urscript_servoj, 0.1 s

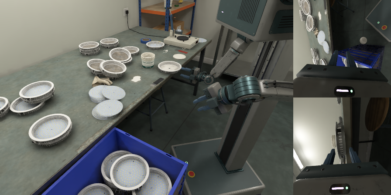R joints -45 10 76 -122 -66 69, 120 -479 764, 71 -70 0, 1 0 -100, 46. L joints -36 0 137 37 -75 34, 286 120 941, 41 -58 -71, -41 58 -71, 26. Torso joints 881. Camera 607 657 1412, -15 -79 -59, -98 19 -1
servoj([-0.7803, 0.1815, 1.3284, -2.1212, -1.1584, 1.1978]) # right
rq_move(149) # right
servoj([-0.6290, 0.0027, 2.3968, 0.6437, -1.3060, 0.5909]) # left
rq_move(194) # left
set_torso([0.881])

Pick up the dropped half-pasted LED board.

servoj([-0.7961, 0.1593, 1.3262, -2.1480, -1.1750, 1.2094]) # right
servoj([-0.6283, 0.0007, 2.3971, 0.6414, -1.3085, 0.5906]) # left
